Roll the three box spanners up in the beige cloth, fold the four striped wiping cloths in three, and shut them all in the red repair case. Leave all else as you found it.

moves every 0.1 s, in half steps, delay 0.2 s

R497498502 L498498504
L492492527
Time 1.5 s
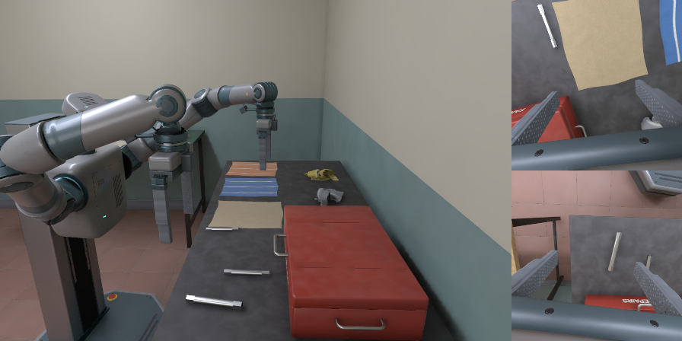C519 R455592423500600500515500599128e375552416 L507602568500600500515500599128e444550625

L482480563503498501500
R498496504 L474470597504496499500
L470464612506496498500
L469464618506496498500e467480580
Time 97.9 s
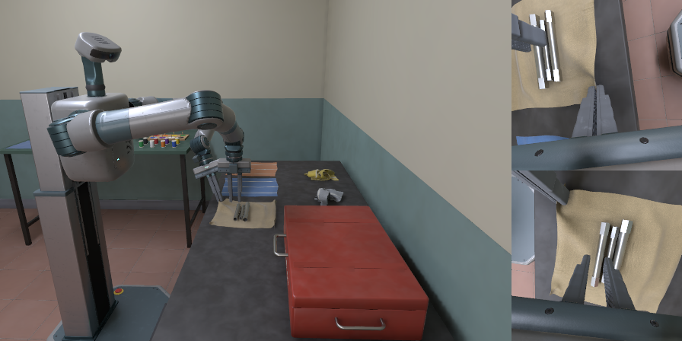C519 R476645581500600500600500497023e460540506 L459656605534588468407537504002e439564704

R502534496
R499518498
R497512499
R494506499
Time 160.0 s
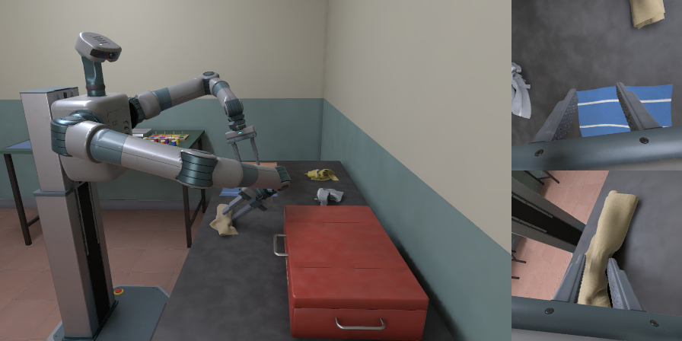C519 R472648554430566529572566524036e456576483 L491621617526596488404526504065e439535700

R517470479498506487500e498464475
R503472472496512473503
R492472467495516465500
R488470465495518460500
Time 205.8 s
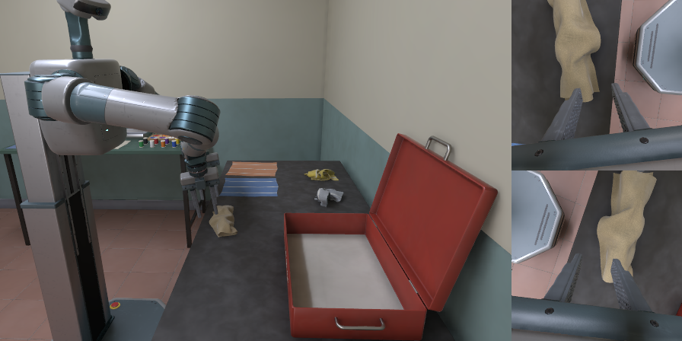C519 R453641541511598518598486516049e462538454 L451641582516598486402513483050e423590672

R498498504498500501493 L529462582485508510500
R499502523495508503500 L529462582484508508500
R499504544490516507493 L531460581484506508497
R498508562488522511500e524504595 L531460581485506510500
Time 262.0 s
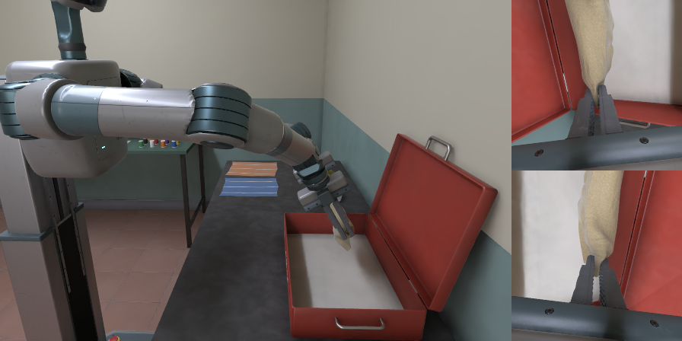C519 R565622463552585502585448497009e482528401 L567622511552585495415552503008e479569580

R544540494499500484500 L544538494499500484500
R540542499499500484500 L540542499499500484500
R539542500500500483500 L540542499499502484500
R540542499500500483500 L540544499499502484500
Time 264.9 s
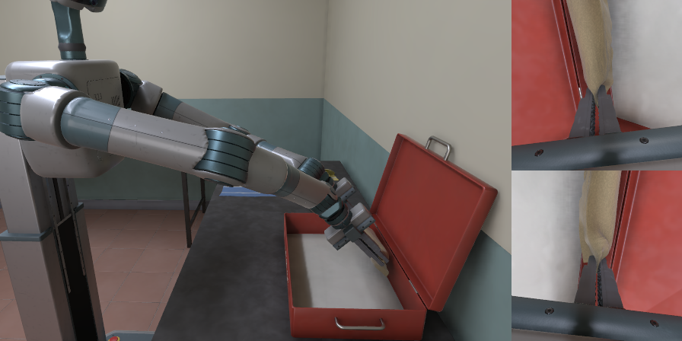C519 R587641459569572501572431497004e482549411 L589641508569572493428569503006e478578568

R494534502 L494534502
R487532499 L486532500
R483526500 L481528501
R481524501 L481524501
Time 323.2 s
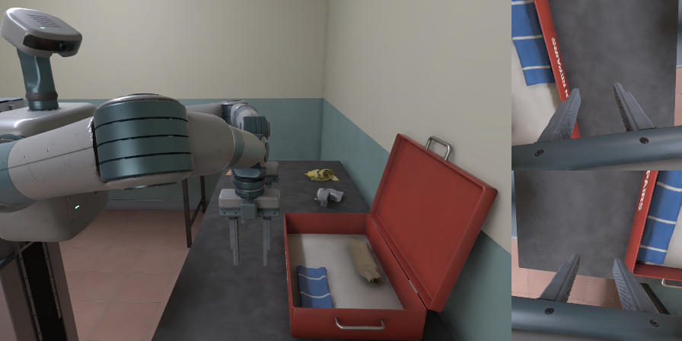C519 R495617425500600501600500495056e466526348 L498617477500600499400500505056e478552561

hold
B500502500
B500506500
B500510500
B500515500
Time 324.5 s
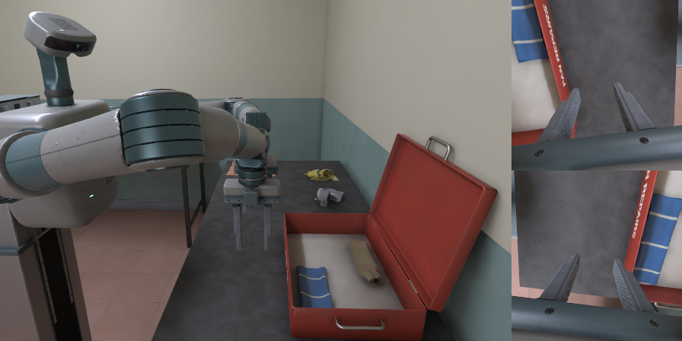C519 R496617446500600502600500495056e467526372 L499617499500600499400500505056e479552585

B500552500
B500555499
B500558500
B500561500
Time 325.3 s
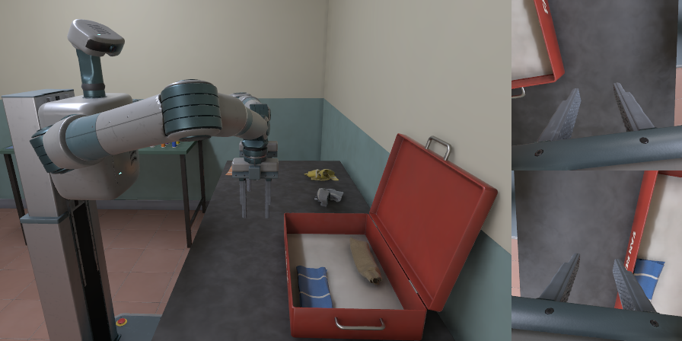C519 R498617494500600502600500495056e468526420 L500617546500600499400500505056e480552633

B500572500
B499574500
B499575500
B500576500
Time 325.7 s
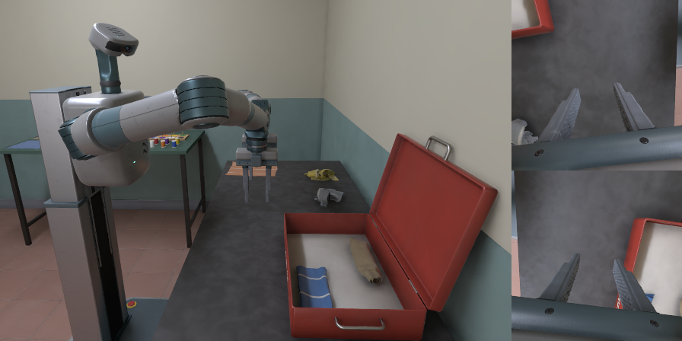C519 R499617528500600501600500495056e470526451 L502617580500600499400500505056e482552664

B500576500
B500577500
B499578500
B499577500
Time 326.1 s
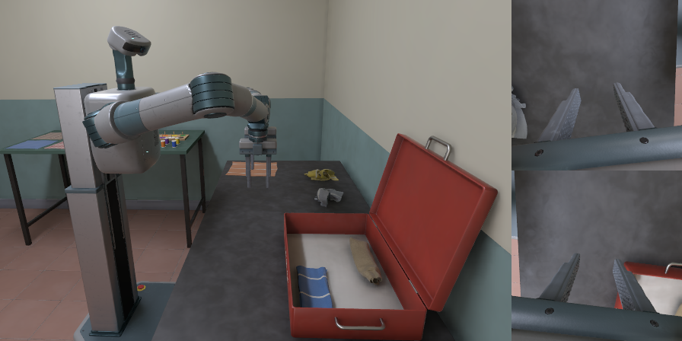C519 R500617556500600501600500495056e471526483 L503617609500600499400500505056e483552696

B500577499
B500576500
B500576500
B499574500
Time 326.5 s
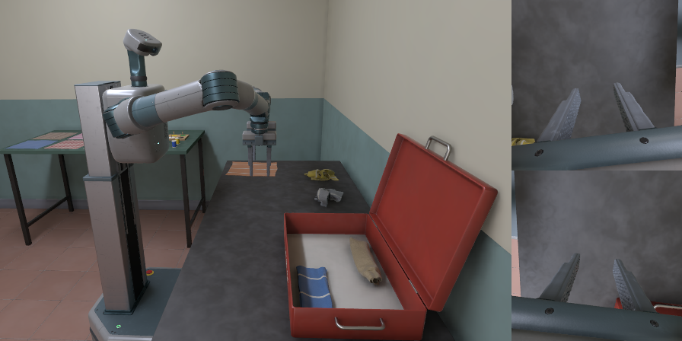C519 R502617593500600501600500495056e472526516 L504617646500600499400500505056e485552729

B500573499
B500571500
B500570500
B499567500
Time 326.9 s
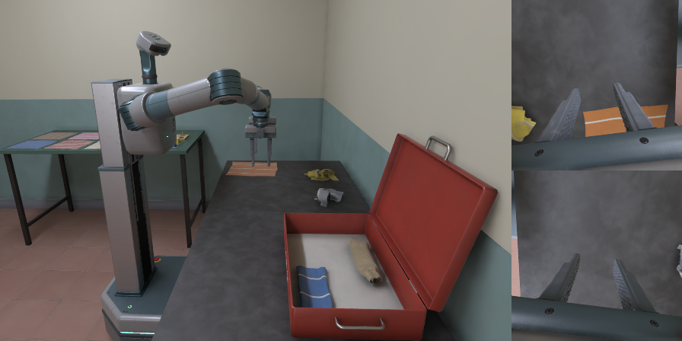C519 R503617620500600501600500495056e474526547 L506617673500600498400500505056e486552760

B499565500
B499562500
B500560500
B500557500
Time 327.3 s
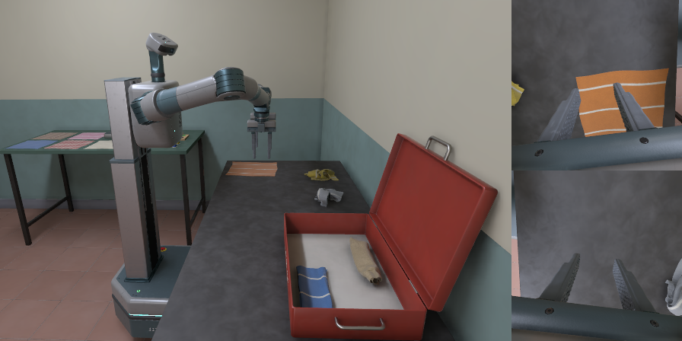C519 R504617649500600501600500495056e475526575 L507617702500600498400500505056e487552788

L499498498 B500554500
B500550500
B500546500
B500542500
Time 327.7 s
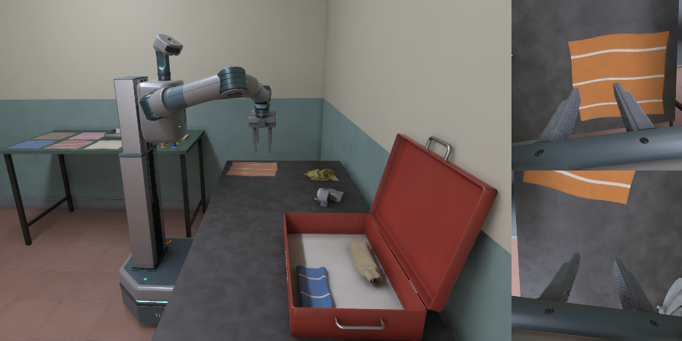C519 R505617673500600501600500495056e476526598 L508617726500600498400500505056e488552811

B499539500
B499535499
B500531499
B500526500
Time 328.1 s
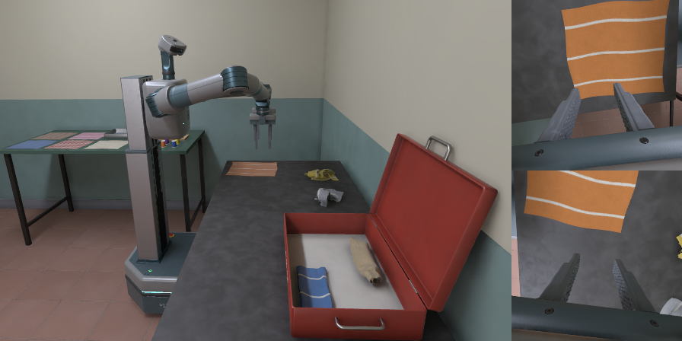C519 R506617690500600501600500495056e476526615 L509617743500600498400500505056e489552828

B500522500
B500518500
B500514500
B500509500
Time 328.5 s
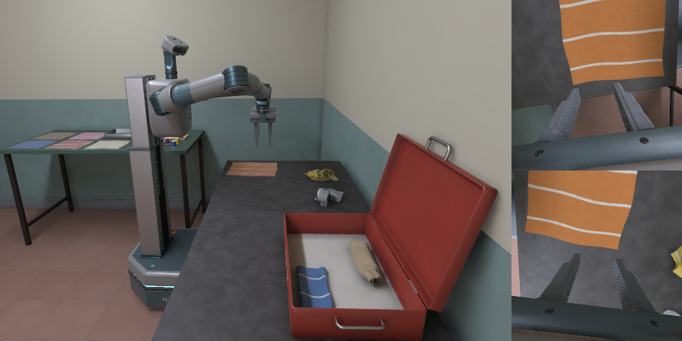C519 R507617701500600501600500495056e477526625 L509617754500600498400500505056e490552838

hold
hold
hold
hold
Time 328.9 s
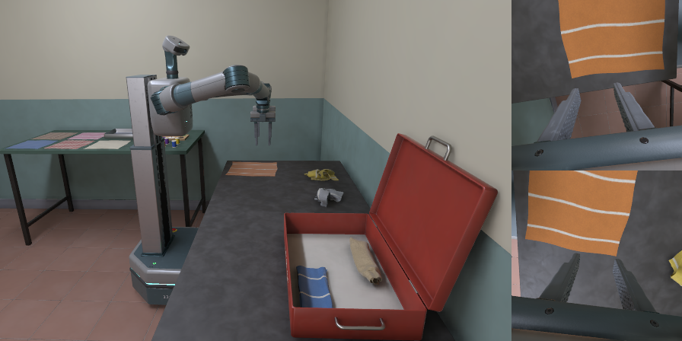C519 R507617704500600501600500495056e477526627 L509617757500600498400500505056e490552840

hold
hold
R492534498500502500500 L494534499500502500500
R487568495 L491568494
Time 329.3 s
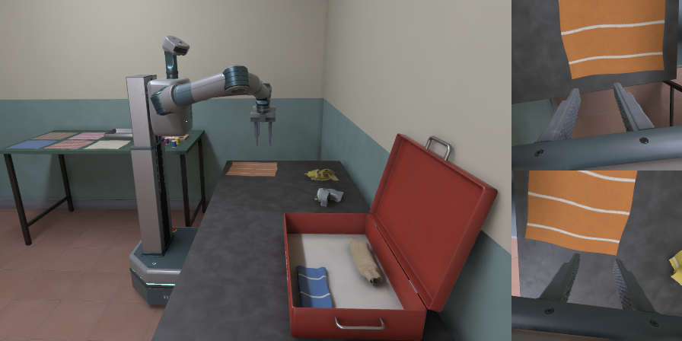C519 R507617704500600501600500495056e477526627 L509617756500600499400500505056e490552840

R483598492500504500500 L489598491500504500500
R483604492500504500500 L490604490500504500500
R481604493500506500500e514560500 L489604491499504498500
R479604495e514562503 L487604492499504498500
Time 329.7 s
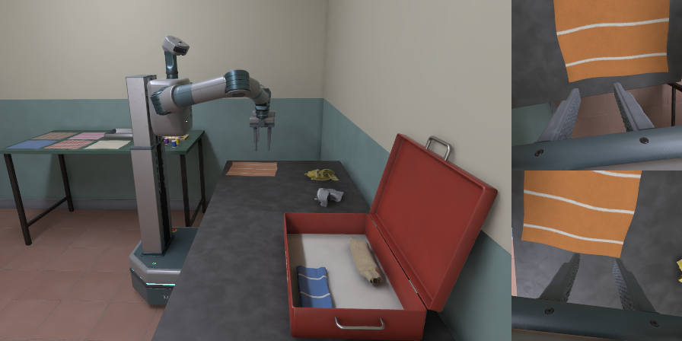C519 R505629703500600501600500493056e479534626 L508628756500600499400500507056e490561839

R479604495502504499500e512562504 L486604490499504498500
R479600495502504499500 L487600492500504500500
R485576496 L491576494500504500500
R492548498 L496548498
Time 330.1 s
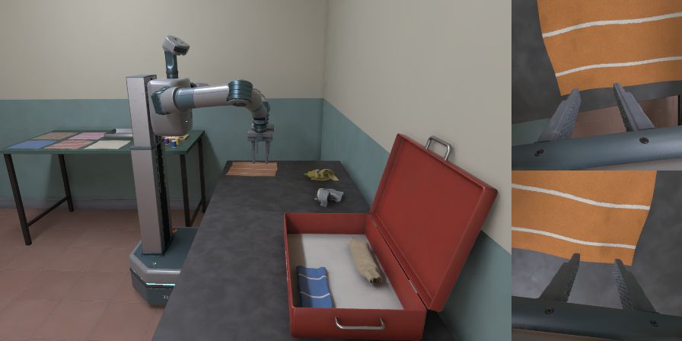C519 R502647702500600502600500491056e481544627 L507647754500600499400500509056e490571837

R496526498 L497526499
R497518499 L497518499
R499516498 L497518499
R500516500 L500516500
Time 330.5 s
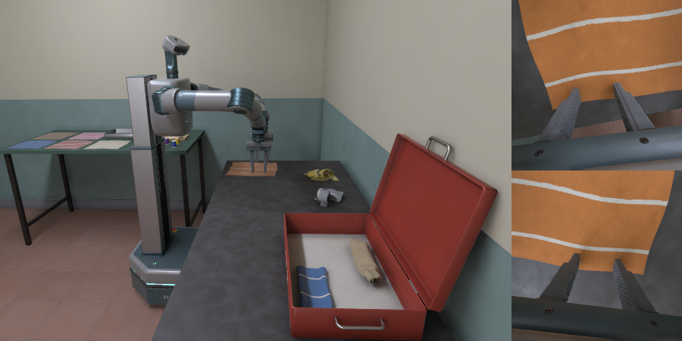C519 R501656701500600502599500490056e481549627 L506656753499600499401499511056e489576836

R500512500 L500512500
hold
hold
R498502501
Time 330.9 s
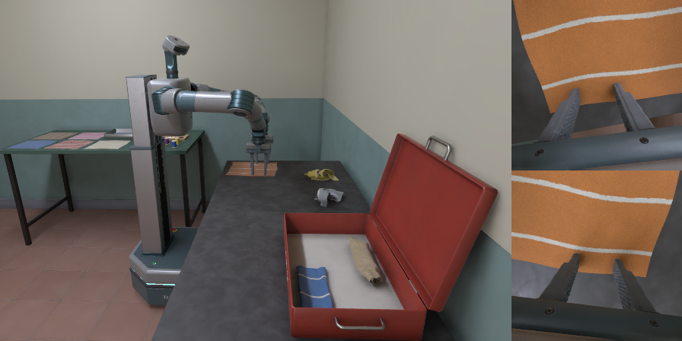C519 R501658701500600502599500490056e482551627 L506658753500600499401500511056e489577836

R498502501500500500492 L497502499500500500492
hold
hold
hold
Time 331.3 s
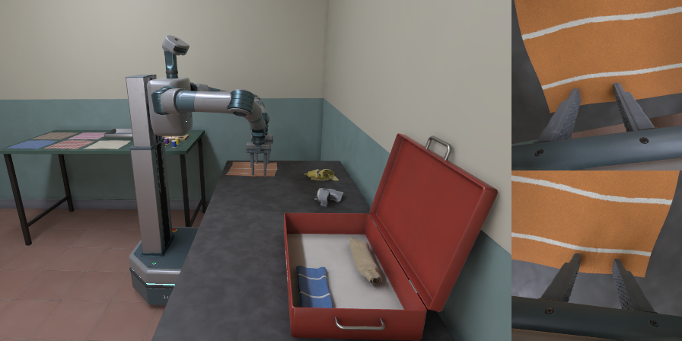C519 R501658701500600502599500490048e482551628 L506658753500600499401500511056e489577836

hold
hold
R498502501500500500495 L498502501498500501495
hold
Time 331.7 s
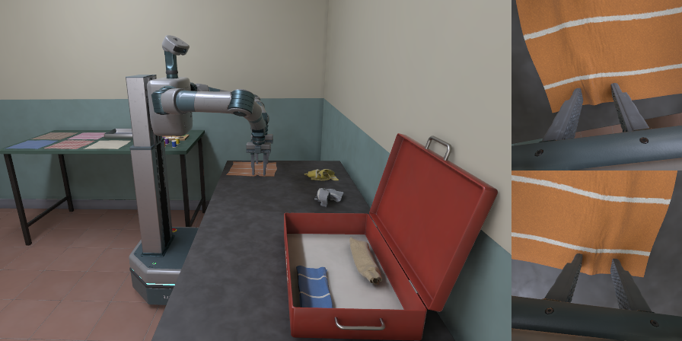C519 R501658701500600502599500490048e482551628 L506658753500600499401500511049e489577836

hold
hold
R497502499500500500494 L497502499500500500494
hold
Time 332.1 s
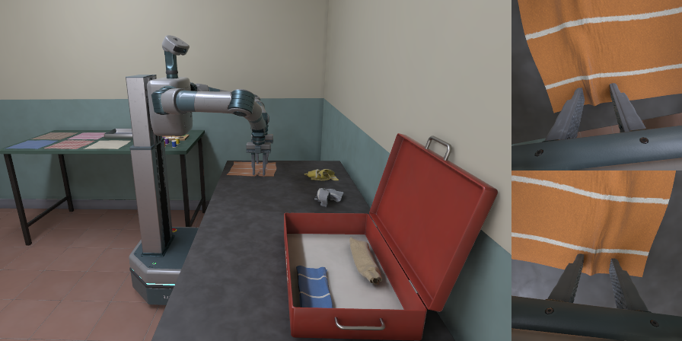C519 R501658701500600502599500490044e482551628 L506658753500600498401500511044e489577836

R497502499500500500494 L497502499500500500494
hold
R497502499500500500494 L498502501500500500495
hold
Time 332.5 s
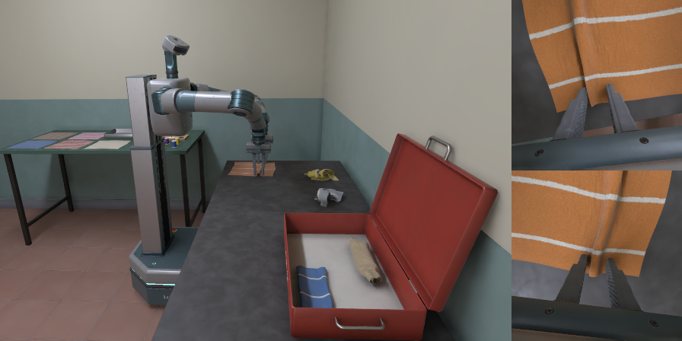C519 R501658701500600501599500490032e482551628 L506658753500600498401500511032e489577836

R497502499500500500495 L497502502500500500493
hold
R498502501500500500493 L497502502500500500495
hold
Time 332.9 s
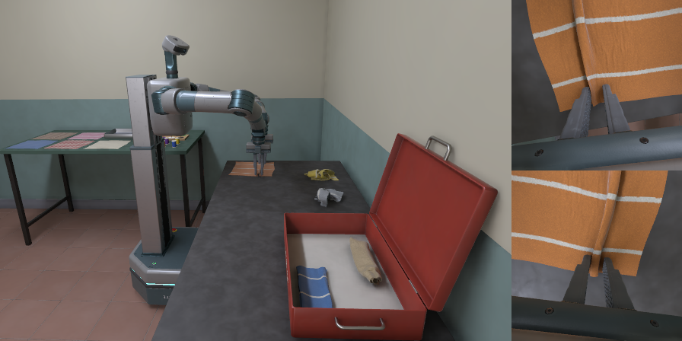C519 R501658701500600501599500490022e482551628 L506658753500600498401500511021e489577836

R497502499500500500495 L498502501500500500493
hold
R497502499500500500495 L498502501500500500497
hold
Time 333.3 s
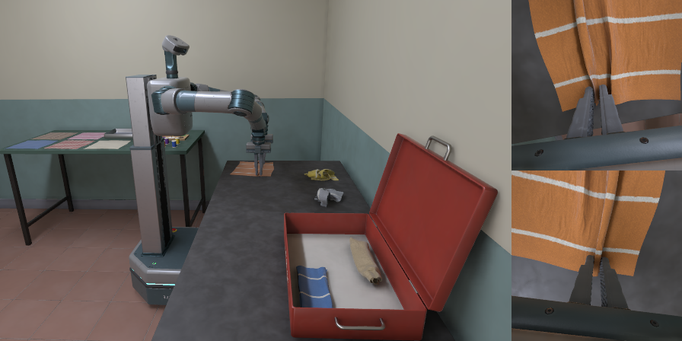C519 R501658702500600501599500490012e482551628 L506658753500600498401500511010e489577836

R497502499500500500495 L498502501500500500495
R497502499500500500495
R497502499500500500495
hold
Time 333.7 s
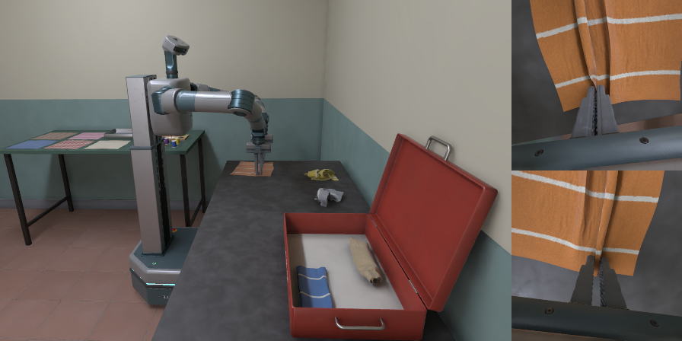C519 R501658702500600501599500490010e482551628 L506658753500600498401500511003e489577836

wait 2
R497492499 L497494502
R496482501 L494484502
R494474499 L494474502
R493466500 L492466503
R490456500 L489456502500498500500
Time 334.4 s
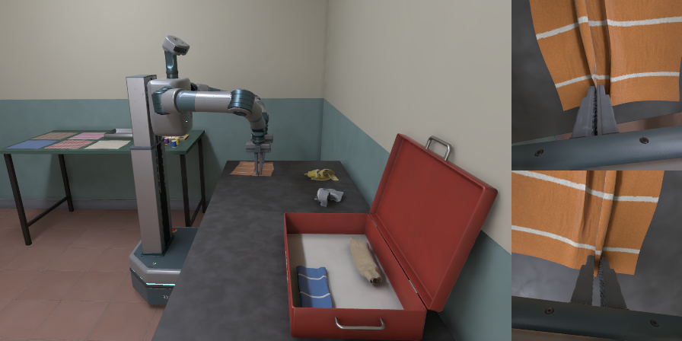C519 R500656702500600501599500490010e482549627 L506656753500600498401500511003e489576837

R488446501e494464495 L487446502
R488438501500498500500e492456496 L486438500
R487436502 L484436501501498502500e506462501
R487436502 L484436501e506458501
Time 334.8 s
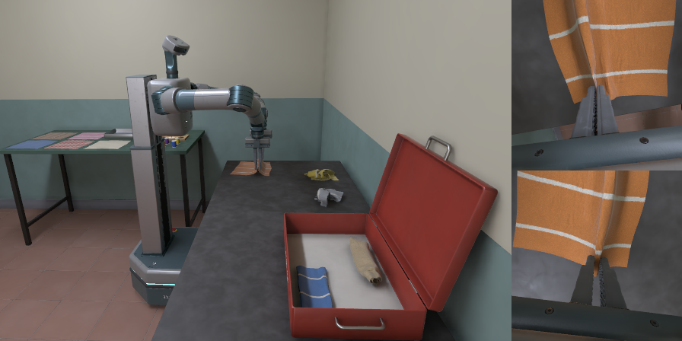C519 R499648702501600502599500490010e480544626 L504648753500600498401500510003e489572838

R488438501500498500500 L484438501
R490458500 L488456501500498500500
R494476499
hold
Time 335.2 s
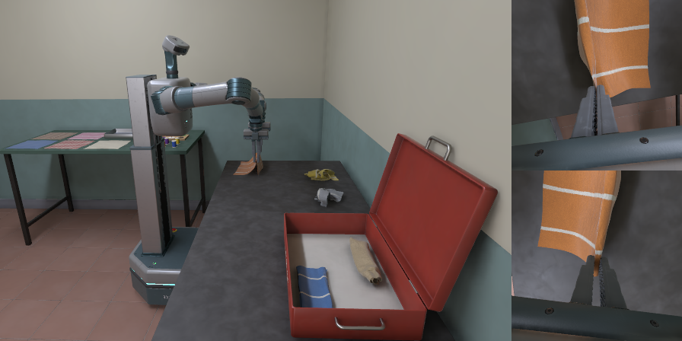C519 R497638702501600502600499491010e479537625 L502638754500600498400500509003e490565839

hold
hold
hold
hold
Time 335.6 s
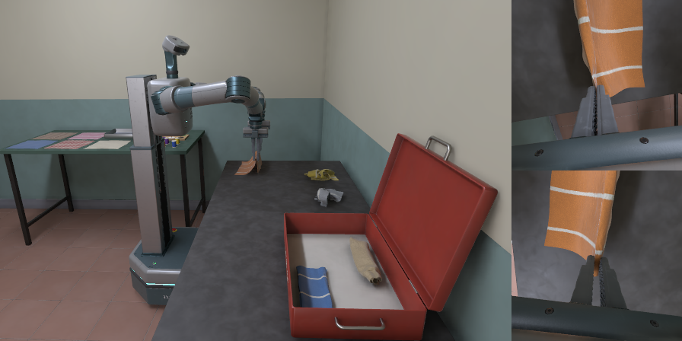C519 R497637702500600502600500491010e478536625 L502637754500600498400500509003e490565839

hold
hold
hold
hold
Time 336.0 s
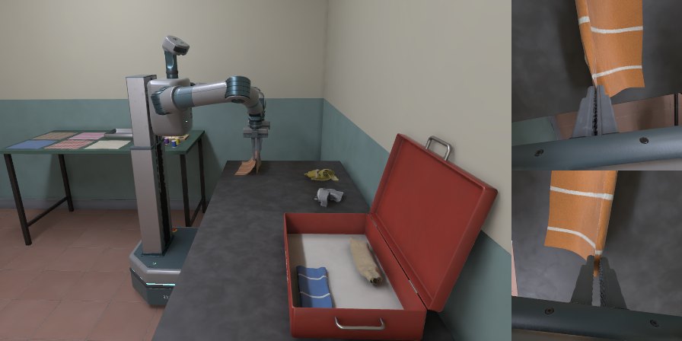C519 R497637702500600502600500491010e478536625 L502637754500600498400500509003e490565839

hold
hold
hold
hold
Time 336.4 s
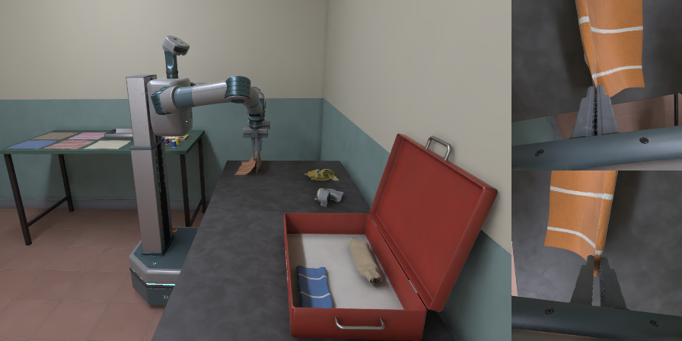C519 R497637702500600502600500491010e478536625 L502637754500600498400500509003e490565839

hold
hold
hold
hold
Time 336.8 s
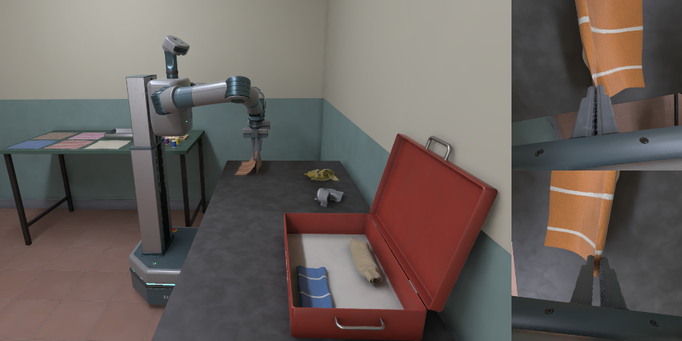C519 R497637702500600502600500491010e478536625 L502637754500600498400500509003e490565839

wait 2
R503468501 L502468503
R508438502500498500500 L505438504
R512412504 L509412503500498500500
R511406502 L508406504
R512404504498498501500 L511406505
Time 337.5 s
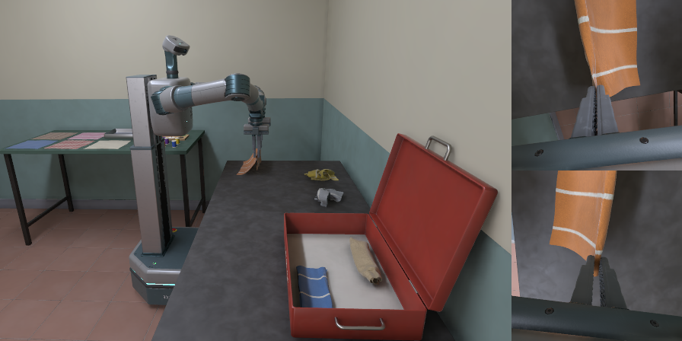C519 R499629702501600502600500492010e477532624 L503629754500600498400500508003e490560839

R517406503e486450505 L514406503502498499500
R530408501e488452508 L528408503
R546408500500498500500e491458511 L543408500
R558408500e496466515 L555408499500498500500
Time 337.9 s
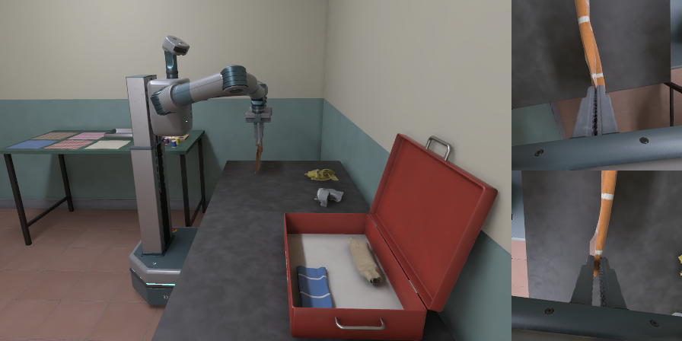C519 R502614702500600501600500493010e474523624 L505614754500600498400500507003e490551839

R562410499500498500500e498470518 L559408498
R564410498e501470523 L562408499500498500500
R559414498499498498500 L558414500
R540438499 L540438499
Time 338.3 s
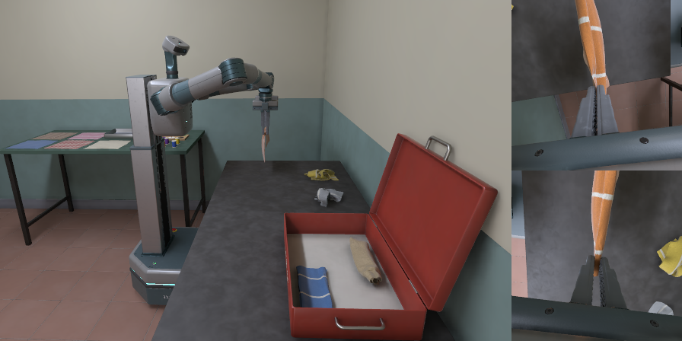C519 R512598702500600502600500494010e473517627 L516598754499600498400500506003e491543836

R521466498
L504488502
hold
L498498501
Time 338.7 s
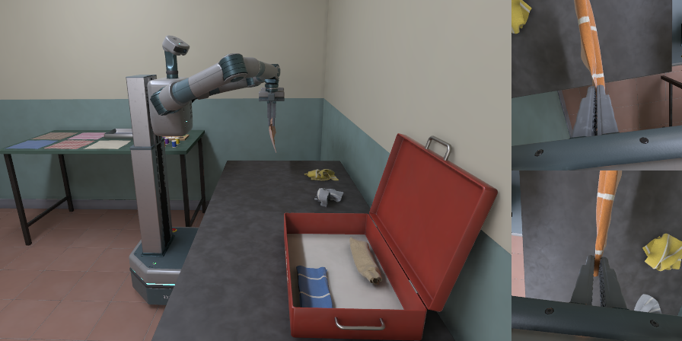C519 R518590702500600501600500494010e473514629 L521591754500600498400500506003e491538834

hold
hold
B500497500
B500492500
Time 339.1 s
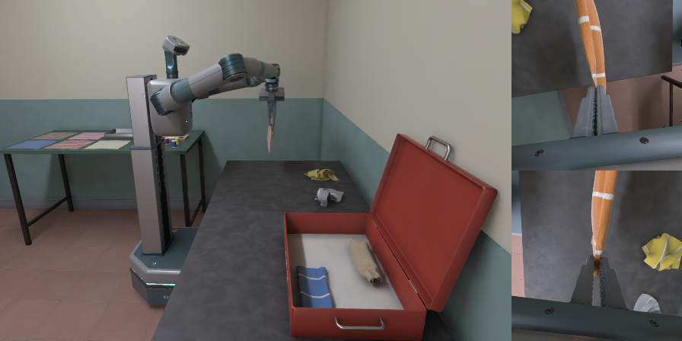C519 R518590702500600501600500494010e473514629 L521591754500600498400500506003e491538834

B500486500
B500481500
B500475500
B500470500
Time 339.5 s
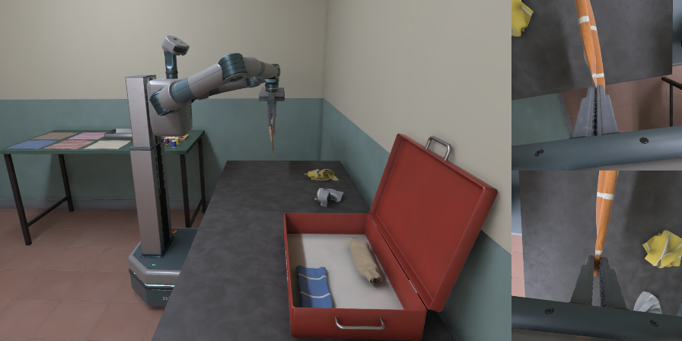C519 R518590697500600501600500494010e473514624 L521591750500600498400500506003e491538829

B500465500
B500461500
B500456500
B500451500
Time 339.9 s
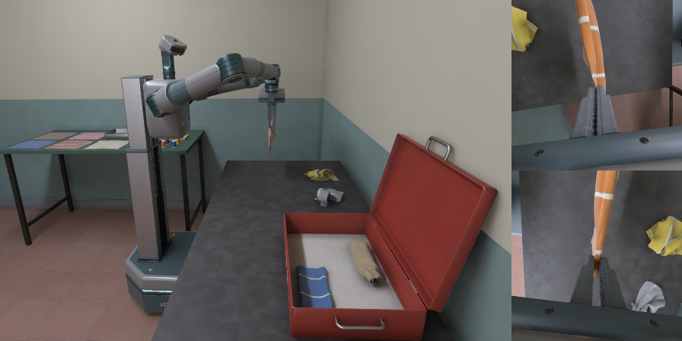C519 R517590683500600501600500494010e472514609 L520591735500600498400500506003e490538814

B500447499
B500444499
B500440500
R497498499 B501436500
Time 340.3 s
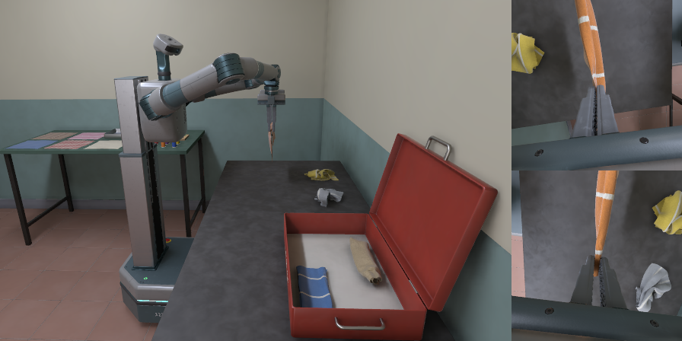C519 R516591660500600501600500494010e471514587 L519591713500600498400500506003e489538792

L497498499 B501433500
B500431500
B500429500
B500427499
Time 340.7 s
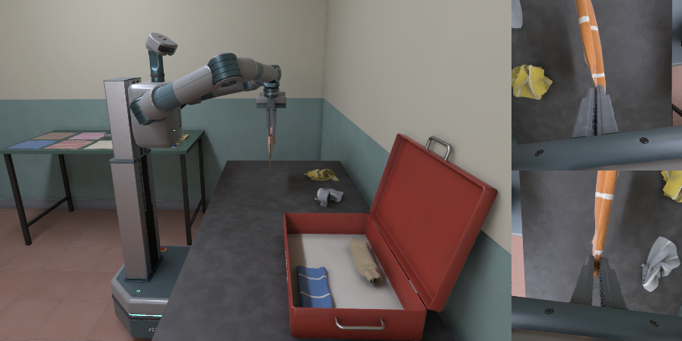C519 R515591629500600501600500494010e470514559 L518591681500600498400500506003e488538764

B500426499
B500425500
B500424500
B500423500
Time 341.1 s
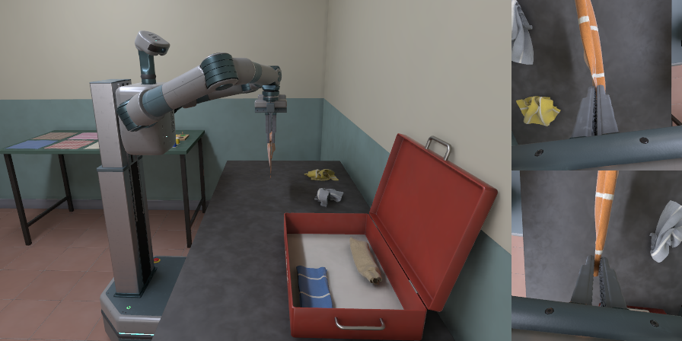C519 R513590601501600501600500494010e468514528 L516591653500600498400500506003e486538732

B500424500
B500425500
B500426499
B500426499
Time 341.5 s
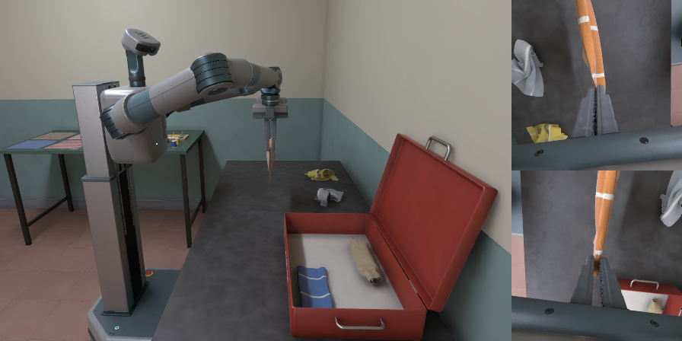C519 R511591568500600502600500494010e466514495 L514591620500600498400500506003e485538700

B500428500
B501431500
B501434500
B500436500
